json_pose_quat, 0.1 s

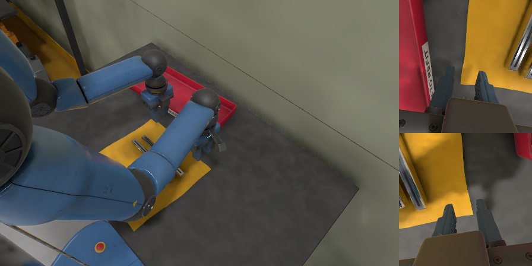R 491 -26 61, 0 0 -100, 100 10 0, 32. L 469 184 61, 0 0 -100, -99 -10 0, 32. Base. Camera 140 -423 821, 40 47 -78, 79 -61 4
{"right": {"position": [0.491, -0.026, 0.061], "rotation": [0.000, -0.671, -0.741, 0.001], "gripper": 0.032}, "left": {"position": [0.469, 0.184, 0.061], "rotation": [0.001, -0.742, 0.670, -0.002], "gripper": 0.032}, "base": [0.000, 0.000, 0.000]}

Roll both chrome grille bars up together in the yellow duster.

{"right": {"position": [0.490, -0.026, 0.051]}, "left": {"position": [0.467, 0.185, 0.050], "rotation": [0.001, -0.743, 0.670, -0.001]}}
